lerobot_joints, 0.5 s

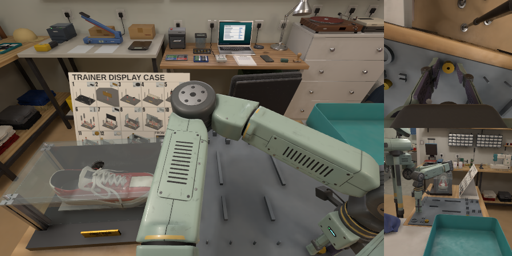R joints 29 104 87 126 77 84 -140, 202 -385 28, -1 0 -100, 26 96 -1, 37. Torso joints 617. Base. Head -29 41. Camera 230 -40 535, 66 -36 -66, -48 -88 0
{"j1.pos": 29.0, "j2.pos": 103.6, "j3.pos": 87.1, "j4.pos": 126.2, "j5.pos": 77.4, "j6.pos": 83.9, "j7.pos": -139.7, "grip.pos": 31, "t1.pos": 617.4, "forward.pos": 0.0, "left.pos": 0.0, "turn_left.pos": 0.0, "pan.pos": -28.6, "tilt.pos": 41.4}

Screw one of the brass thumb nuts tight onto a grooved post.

{"j1.pos": 29.1, "j2.pos": 103.6, "j3.pos": 87.1, "j4.pos": 126.2, "j5.pos": 77.4, "j6.pos": 83.9, "j7.pos": -139.7, "grip.pos": 12, "t1.pos": 617.4, "forward.pos": -0.2, "left.pos": 0.1, "turn_left.pos": 0.0, "pan.pos": -28.6, "tilt.pos": 41.4}
